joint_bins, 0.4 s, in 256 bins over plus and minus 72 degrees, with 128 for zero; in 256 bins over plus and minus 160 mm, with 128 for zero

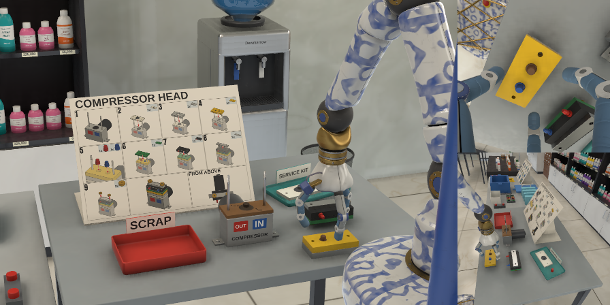R joints 1 20 3 133 -3 26 19, 388 11 57, 1 0 -100, 97 -26 1, 83, tips 0 -50 147, 42 25 147, -42 25 146. Torso joints 540. Base. Camera -753 1001 797, 79 -50 -36, -54 -84 1

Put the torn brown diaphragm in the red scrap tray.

129 121 129 127 129 136 127 106 128 139 121 119 122 121 137 122 121 128 128 128 128
